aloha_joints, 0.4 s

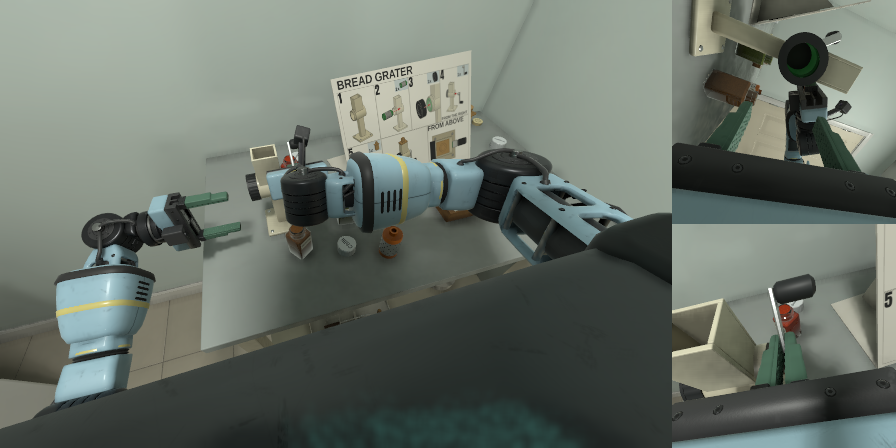R joints 86 23 -86 106 9 -85 85, 583 -59 152, 88 -2 -47, -1 -100 1, 5. L joints 43 12 -6 79 -77 87 -157, 511 93 134, -1 -100 -1, 14 -1 99, 72. Torso joints 481. Base. Camera 131 -25 534, 58 -17 -80, -28 -96 0
[0.753, 0.205, -0.107, 1.377, -1.353, 1.516, -2.745, 0.66, 1.500, 0.399, -1.508, 1.858, 0.156, -1.486, 1.489, 0.04, 0.481, 0.000, 0.000, 0.000]

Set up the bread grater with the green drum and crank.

[0.753, 0.204, -0.108, 1.378, -1.353, 1.516, -2.744, 0.66, 1.488, 0.432, -1.498, 1.884, 0.148, -1.470, 1.492, 0.00, 0.481, 0.000, 0.001, 0.002]
